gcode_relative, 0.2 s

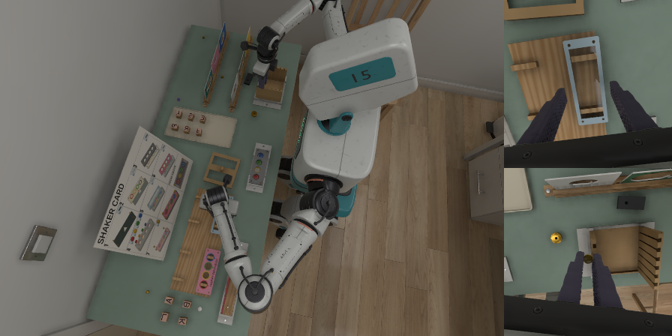R 337 -270 143, 1 -1 -100, -18 -98 1, 14. L 356 290 55, 1 0 -100, -100 -5 -1, 70. Base. Camera 223 479 1191, 5 -33 -94, -97 -25 3

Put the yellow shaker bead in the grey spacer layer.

T1 G91 G1 X-11.3 Y52.1 Z-12.1 A0.0 B0.0 C0.0 S12.4
